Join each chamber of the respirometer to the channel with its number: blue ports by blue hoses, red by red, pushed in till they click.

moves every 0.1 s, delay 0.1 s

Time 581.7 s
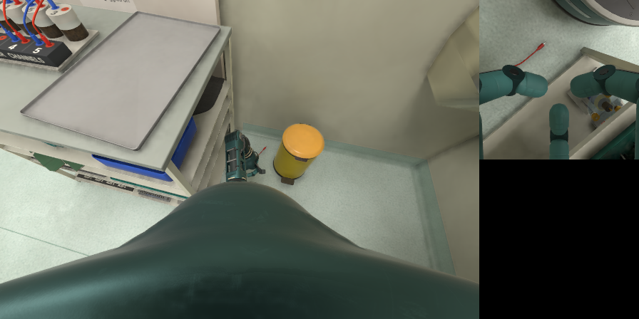C563 R507707331488594468402483486024t500480637i517510636m483510636e499641282 E500563

R500519500e500521500
R500520500e500521500
R500521500e500521500
R500522500e500521500
R500521500e500521500
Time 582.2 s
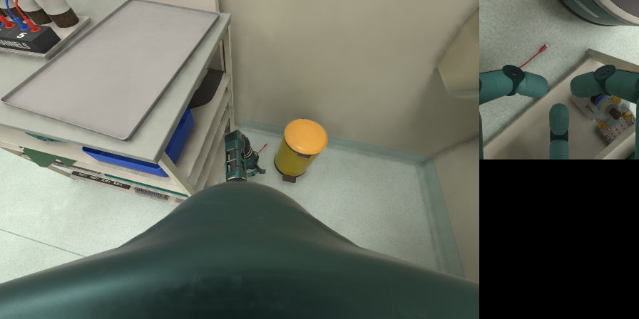C563 R507706331488594468402483486024t500480637i517510636m483510636e499641282 E500563

R500521500e500521500
R500520500e500521500
R500519500e500521499
R500517500e500521499
R500514500e500519499
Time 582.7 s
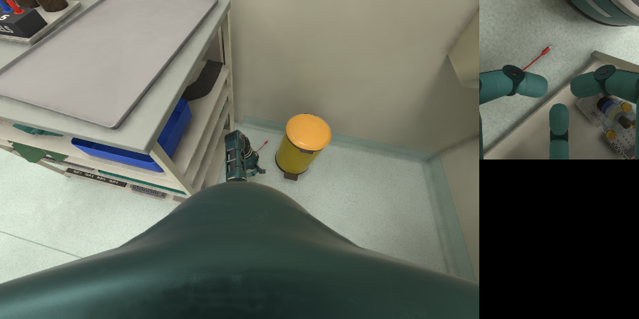C563 R507706331488594468402483486024t500480637i517510636m483510636e499641282 E500563

R500510500e500513499
R500506500e500507500
R500503500
hold
hold
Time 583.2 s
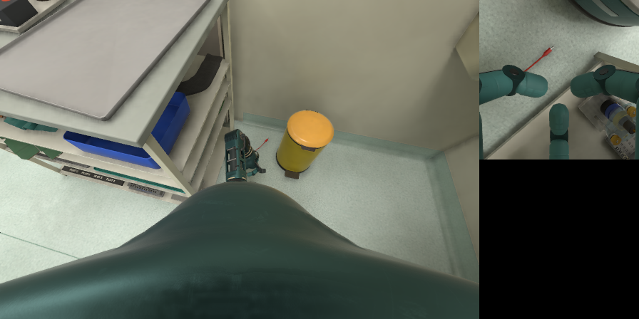C563 R507705331488594468402483486024t500480637i517510636m483510636e499641282 E500563

hold
R500501500
R500504500e500504500
R500508500e500508500
R500512500e500513500
R500517500e500517500
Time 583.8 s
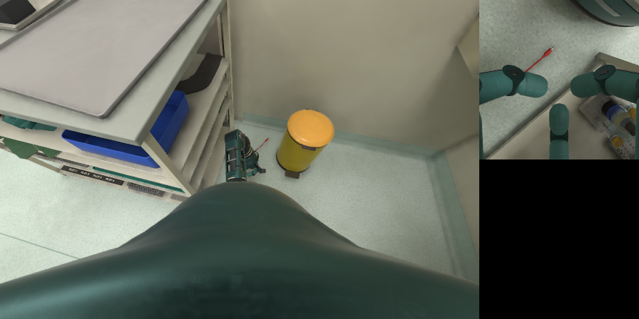C563 R507705331488594468402483486024t500480637i517510636m483510636e499640282 E500563

R500521500e500520500
R500525500e500521500
R500527500e500521500
R500524500e500521500
R500520500e500521500
